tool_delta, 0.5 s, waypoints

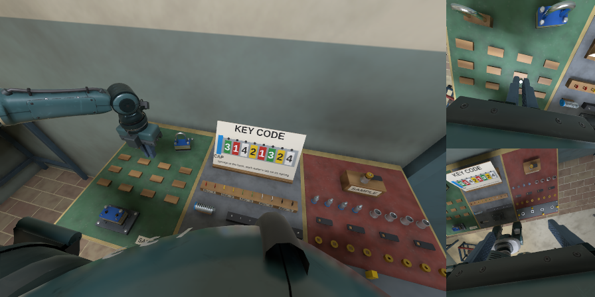R 313 41 159, 0 100 0, 97 0 -24, 110. L -242 448 381, 1 100 1, 97 0 -25, 8. Base. Head 14 48. Camera 1412, 0 74 67, 100 0 0

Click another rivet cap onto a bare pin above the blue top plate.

R500500500 L349490514500499500492 B500500500 E500500
